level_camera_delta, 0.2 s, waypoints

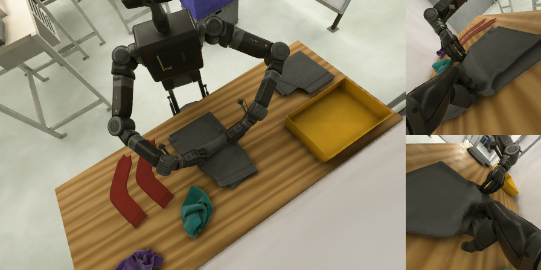R -168 951 288, 8 100 5, 86 -10 51, 80, tips 15 -1 124, 21 94 126, 4 94 125, -13 95 121, -28 96 107. L 21 962 400, -15 99 -8, 85 17 50, 0, tips 14 -34 124, 24 -47 125, 4 -48 125, -13 -47 122, -28 -49 109. Base. Camera 1786, -12 91 40, 99 14 0

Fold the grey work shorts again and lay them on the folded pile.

R498499499499500502500t501500500i500500500m500500500r500500500l500499500 L500500500t503478492i496510495m501505497r500500500l500500500 B500500500
